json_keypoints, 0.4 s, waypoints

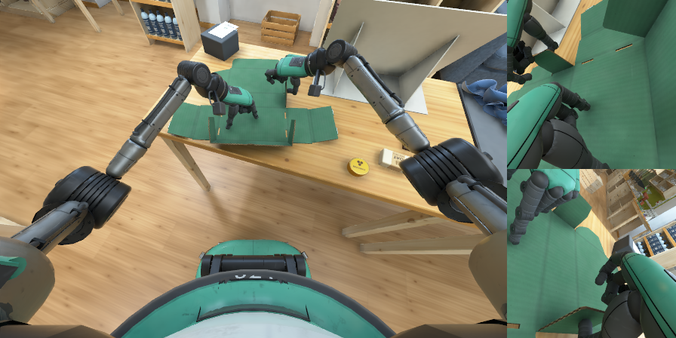R 691 -95 51, 32 11 -94, 38 90 24, 31, tips 16 15 108, 16 78 108, 6 44 74, -10 40 66, -21 39 60. L 576 34 14, 2 -1 -100, -43 90 -2, 65, tips 14 9 124, 14 -96 126, 6 -45 63, -10 -42 56, -22 -42 51. Base. Head 0 50. Camera 169 0 458, 45 0 -89, 0 -100 0
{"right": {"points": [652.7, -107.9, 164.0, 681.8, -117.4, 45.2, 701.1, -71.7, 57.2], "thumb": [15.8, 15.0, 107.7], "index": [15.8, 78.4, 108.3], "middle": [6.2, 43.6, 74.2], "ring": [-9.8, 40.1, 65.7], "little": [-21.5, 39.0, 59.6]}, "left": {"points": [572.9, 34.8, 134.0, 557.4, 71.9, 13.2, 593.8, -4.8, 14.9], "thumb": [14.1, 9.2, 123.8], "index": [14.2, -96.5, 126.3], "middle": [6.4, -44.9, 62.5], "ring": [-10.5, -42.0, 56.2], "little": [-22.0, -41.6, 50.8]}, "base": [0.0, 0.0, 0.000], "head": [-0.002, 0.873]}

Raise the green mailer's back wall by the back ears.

{"right": {"points": [658.6, -114.3, 160.3, 690.3, -120.3, 43.3, 702.1, -87.6, 50.2], "thumb": [17.0, 24.6, 105.1], "index": [17.2, 68.9, 106.0], "middle": [6.2, 43.7, 73.1], "ring": [-9.8, 41.0, 64.8], "little": [-21.0, 39.1, 58.3]}, "left": {"points": [574.0, 37.1, 112.8, 559.6, 68.3, -7.4, 589.5, 5.5, -7.1], "thumb": [15.4, -5.1, 127.2], "index": [14.9, -88.8, 128.1], "middle": [6.3, -45.2, 63.2], "ring": [-10.7, -42.2, 56.0], "little": [-21.6, -41.6, 50.7]}, "head": [0.001, 0.873]}
